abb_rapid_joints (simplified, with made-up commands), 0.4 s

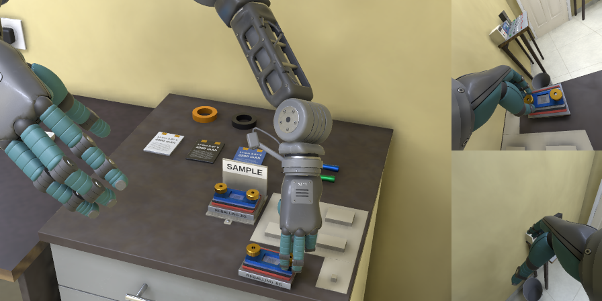R joints 89 41 -74 121 -139 85 -56, 571 -60 1243, 46 52 -72, 81 -58 10, 96, tips 15 -12 123, 21 106 124, 4 106 125, -13 107 122. L joints 69 63 -99 88 110 -32 -46, 537 317 846, -1 0 -100, -60 80 1, 24, tips 16 -27 125, 24 -66 125, 6 -66 125, -10 -43 56. Torso joints 400. Base. Camera 966 -362 1547, -54 65 -53, 77 64 -1
T_ROB_R: MoveAbsJ [89.1,41.2,-74.0,120.6,-138.8,85.5,-55.7], v10, fine, tool0;
T_ROB_R: g_MoveTo 96.0;
T_ROB_R: Set_thumb [14.9,-12.0,123.1];
T_ROB_R: Set_index [21.1,105.6,124.2];
T_ROB_R: Set_middle [3.9,106.3,125.3];
T_ROB_R: Set_ring [-12.5,106.7,121.6];
T_ROB_L: MoveAbsJ [69.5,63.5,-99.0,88.1,109.9,-32.1,-45.9], v10, fine, tool0;
T_ROB_L: g_MoveTo 24.1;
T_ROB_L: Set_thumb [15.7,-27.1,124.8];
T_ROB_L: Set_index [23.8,-66.0,125.0];
T_ROB_L: Set_middle [5.6,-66.4,125.4];
T_ROB_L: Set_ring [-9.9,-42.8,55.8];
Set_torso [399.6];
Set_base [0.0,0.0,0.0];

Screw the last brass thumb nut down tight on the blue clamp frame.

T_ROB_L: MoveAbsJ [75.8,65.9,-108.1,97.2,74.0,-23.8,7.6], v100, fine, tool0;
T_ROB_L: g_MoveTo 26.0;
T_ROB_L: Set_thumb [15.8,-26.4,124.9];
T_ROB_L: Set_index [23.8,-67.2,125.0];
T_ROB_L: Set_middle [6.6,-67.6,125.4];
T_ROB_L: Set_ring [-9.8,-40.7,64.5];
Set_base [-0.1,0.2,0.0];
